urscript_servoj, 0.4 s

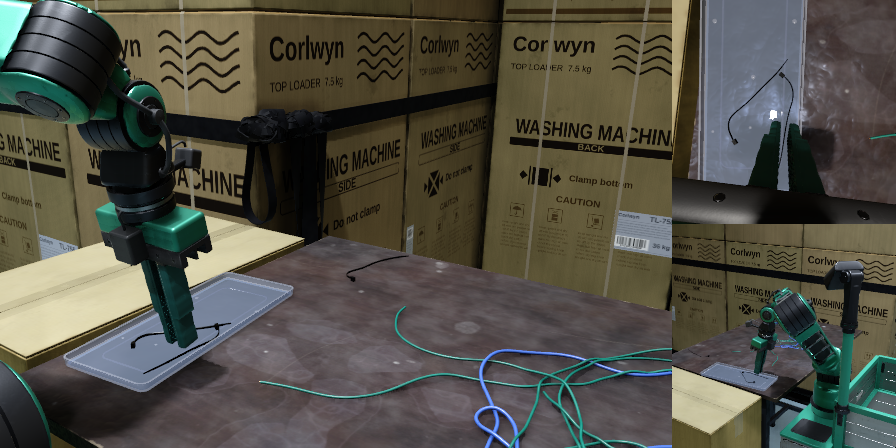R joints 85 -51 48 146 -65 39 -169, 569 29 31, 21 0 -98, 0 -100 0, 10. Camera 101 -509 383, 79 53 -29, 56 -83 1
servoj([1.4898, -0.8949, 0.8395, 2.5420, -1.1422, 0.6795, -2.9495])
rq_move(235)

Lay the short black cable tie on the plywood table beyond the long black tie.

servoj([1.5235, -0.9057, 0.8838, 2.5647, -1.1400, 0.6374, -2.9714])
